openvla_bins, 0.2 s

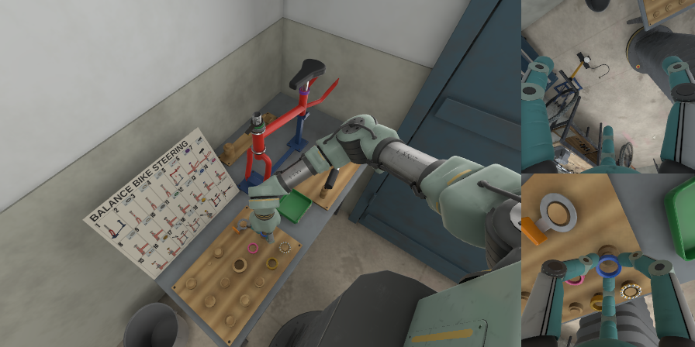R 16 196 899, 3 57 82, 99 11 -11, 28, tips 0 -22 147, 20 11 146, -18 12 147. L -296 307 169, 3 57 82, 57 -69 45, 142, tips 0 82 147, 71 -41 147, -71 -41 147. Base. Camera 897, -3 -56 -82

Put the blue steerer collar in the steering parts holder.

128 130 131 128 128 128 23 128 128 128 128 128 128 128 127 128 128 128 128 128 128 128 255 128 128 128 128 128 128 128 128 128 128 128 128
